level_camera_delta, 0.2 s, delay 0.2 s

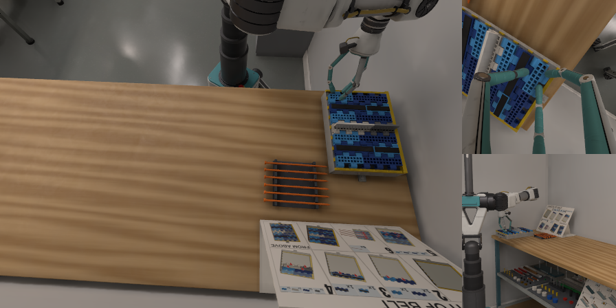R 372 613 449, -1 96 -28, 6 28 96, 33, tips 0 -29 199, 17 10 199, -17 10 200. Base. Camera 682, 0 94 34, 100 0 0

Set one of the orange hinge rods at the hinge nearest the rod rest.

R499463500522500499500t500500500i500500500m500500500 B500500500
